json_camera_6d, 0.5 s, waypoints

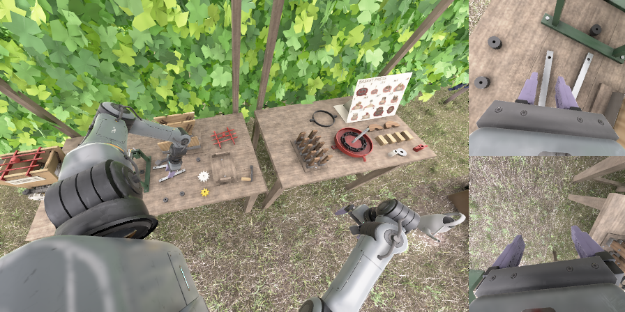R 465 273 629, 0 50 87, -54 -73 42, 94. L -387 99 933, -47 63 61, -46 -77 44, 37. Base. Head 57 60. Camera 905, 0 -50 -87
{"right": {"position": [0.465, 0.273, 0.629], "rotation": [-0.841, 0.469, -0.268, -0.541, -0.730, 0.418], "gripper": 0.094}, "left": {"position": [-0.387, 0.099, 0.933], "rotation": [-0.752, 0.073, -0.655, -0.459, -0.772, 0.440], "gripper": 0.037}, "base": [0.000, 0.000, 0.000], "head": [0.999, 1.051]}

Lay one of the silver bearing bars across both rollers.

{"right": {"position": [0.465, 0.273, 0.629], "rotation": [-0.841, 0.469, -0.268, -0.541, -0.730, 0.418], "gripper": 0.094}, "left": {"position": [-0.387, 0.116, 0.963], "rotation": [-0.753, 0.073, -0.654, -0.458, -0.772, 0.441], "gripper": 0.026}, "base": [0.000, 0.000, 0.000], "head": [0.998, 1.051]}
